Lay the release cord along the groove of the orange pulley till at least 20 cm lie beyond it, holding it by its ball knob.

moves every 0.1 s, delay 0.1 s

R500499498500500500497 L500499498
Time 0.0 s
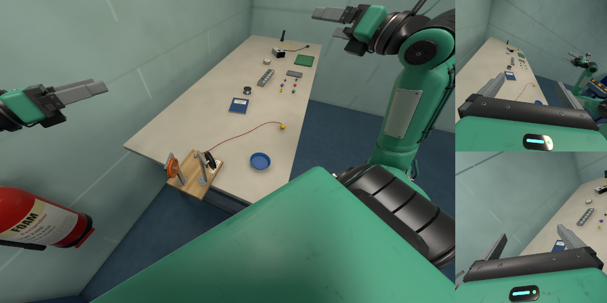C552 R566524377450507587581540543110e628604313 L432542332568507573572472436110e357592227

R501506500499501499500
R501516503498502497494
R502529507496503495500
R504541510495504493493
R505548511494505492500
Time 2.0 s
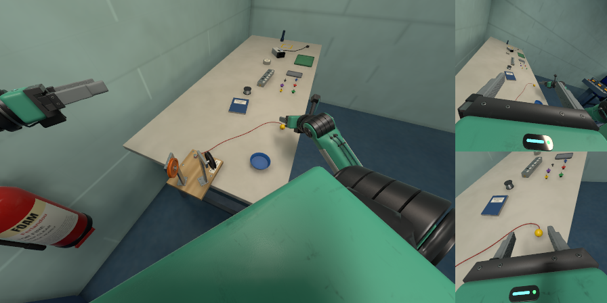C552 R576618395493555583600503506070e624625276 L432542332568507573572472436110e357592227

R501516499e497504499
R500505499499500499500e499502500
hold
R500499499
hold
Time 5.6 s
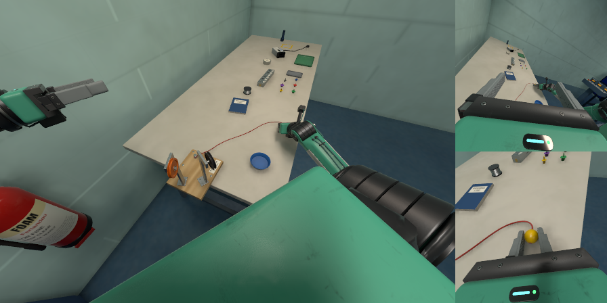C552 R577637407496557582600501505028e624625282 L432542332568507573572472436110e357592227

R474463474497491504500e513486504
R470465471495488506500e514484505
R467470468494486507500e514483506
R467473467493485507500e513483507
R467477467492485506500e511484509
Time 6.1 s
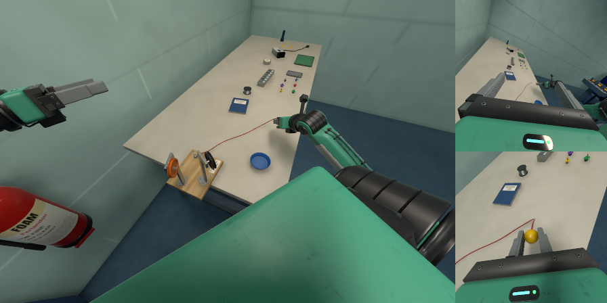C552 R562619393476561575597510522028e630617284 L432542332568507573572472436110e357592227

R467480468491484506500e508484512
R468484469490484505500e507485515
R469485469490485504500e506485518
R471487470491485503500e504484520
R473489472491486502500e504485521
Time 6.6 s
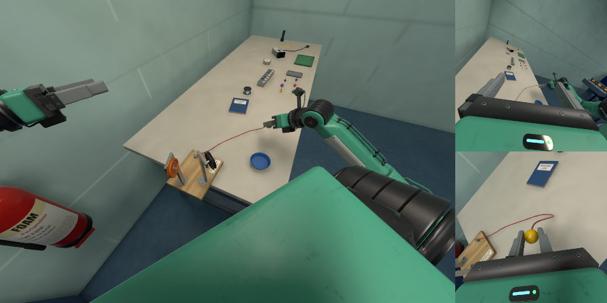C552 R545609376452569554586525545028e635609290 L432542332568507573572472436110e357592227

R478492478493489501500
R485494485495492501500
R492496491
hold
R500499499
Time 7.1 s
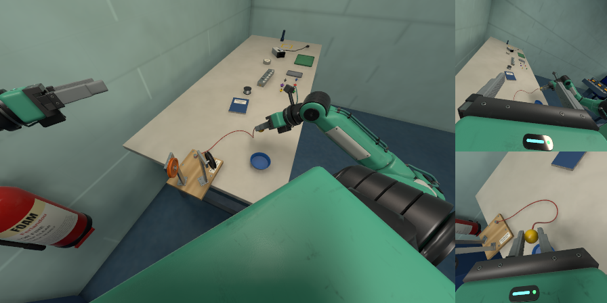C552 R535605366443573537577532556028e636604297 L432542332568507573572472436110e357592227

hold
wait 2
R500498499 L500498498
R500495499e500494502 L500495498e501496500
R500490499e500490501 L500491499e501492500
R500486498e500486501 L500487499e501488500
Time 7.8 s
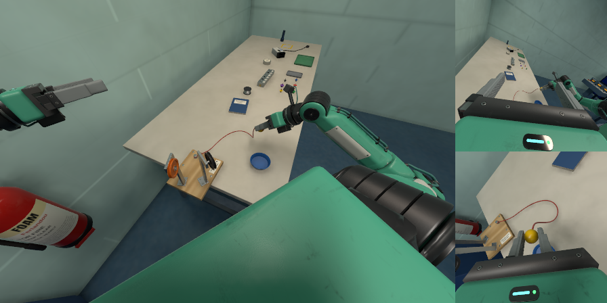C552 R535605366443573537576532556028e636604298 L432542332568507573572472436110e357592227

R500483498e500483501 L500483498e500484500
R500479499e500479503 L500479498e500481501
R500475499e500477504 L500475499e500478503
R501474499e500477504 L500475499e500478503
R500477499e500479503 L500477498e500479501
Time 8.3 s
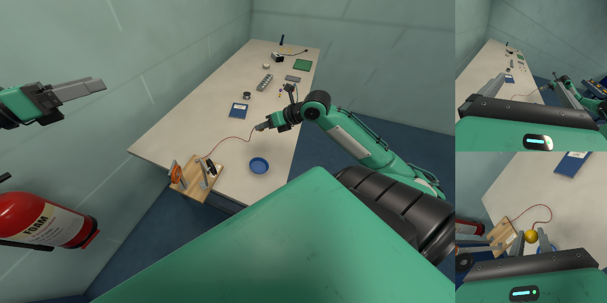C552 R535604366443573537577532556028e636604298 L432541332568507573572472436110e357592227

R500480498e500480502 L500479498e500481500
R500481498e500481501 L500481498e501483501
R500482499e499481501 L500482499e501483500
R500480499e499480502 L500480499e501481500
R500478499e500478502 L500478499e500480501
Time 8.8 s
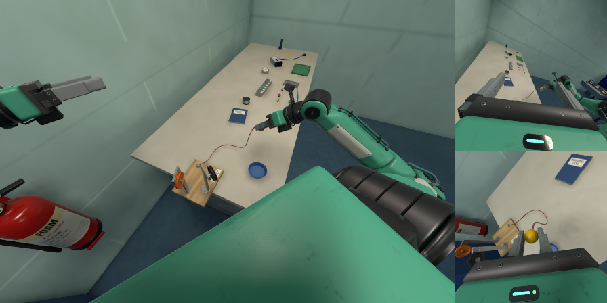C552 R535604366443573537577532556028e636604298 L432541332568507573572472436110e357592227

R500479498e500479502 L500479498e500481501
R500480498e500480502 L500480498e500482500
R500480499e499480502 L500480498e501482500
R500480499e499480501 L500481498e501481500
R500479499e500478502 L500479498e500480500
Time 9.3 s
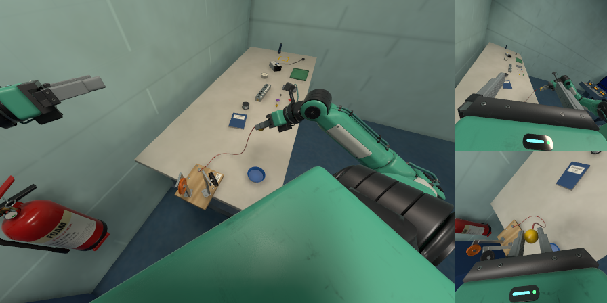C552 R535604366443573537577532556028e636604298 L432541332568507573572472436110e357592228

R500479498e500479502 L500479498e500480501
R500481498e500481501 L500481499e501482501
R500480499e499480502 L500480499e501482501
R500480499e500479502 L500480498e501481501
R500480498e500480501 L500481498e501482500
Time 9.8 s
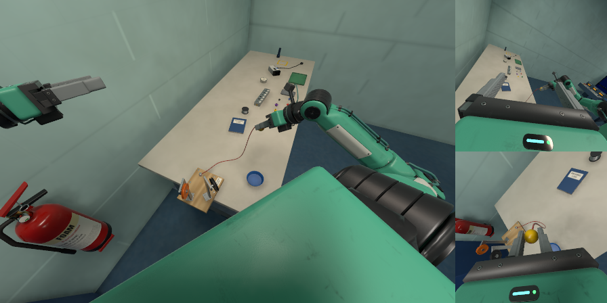C552 R535604366443573537577532556028e636604298 L432540332568507573572472436110e357592227

R501480498e500480501 L500480498e501481500
R501479499e500479502 L500479498e500480501
R500480499e499480502 L500480499e500481501
R500480499e499480502 L500480499e501482501
R500479498e500479502 L500479498e501481501
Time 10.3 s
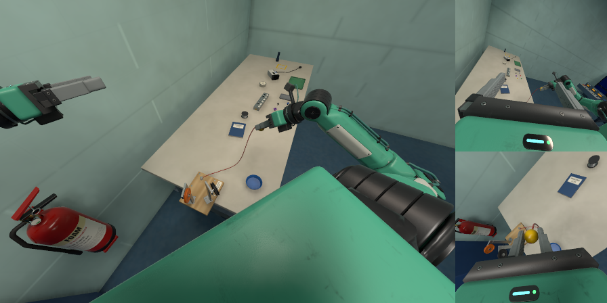C552 R535604366443573537577532556028e636604298 L432541332568507573572472436110e357592227

R500479498e500479502 L500480498e500481500
R500480498e499480502 L500480498e500481500
R500480499e499480502 L500480498e501481500
R500481499e499480501 L500481498e501482500
R500483498e499481499 L500484498e501483499
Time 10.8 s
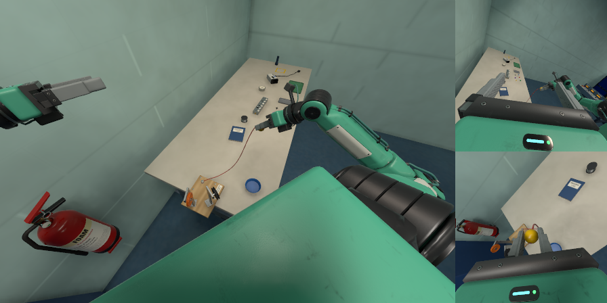C552 R535604366443573537577532556028e636604298 L432541332568507573572472436110e357592227

R500488498e499485499 L500488498e501487499
R500492498e500491501 L500493498e502493499
R500496499500500500500 L500496499
L500498499
hold
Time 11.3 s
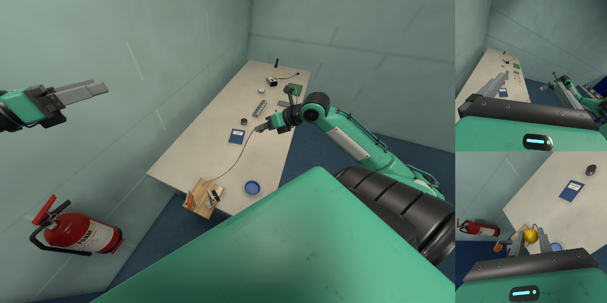C552 R535606366443573537576532556028e636604297 L432543332568507573572472436110e357592227

hold
hold
hold
R493491496500497501507
R484483493500493501500
R474475488499489502500
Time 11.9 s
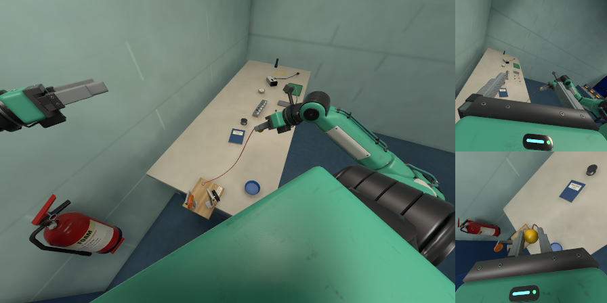C552 R534604366441573536575533557028e636603299 L432542332568507573572472436110e357592227

R466470483499485503500
R463467478499483504500
R464468474499482505500
R469474474498484504500
R474479476498486503500e493472526
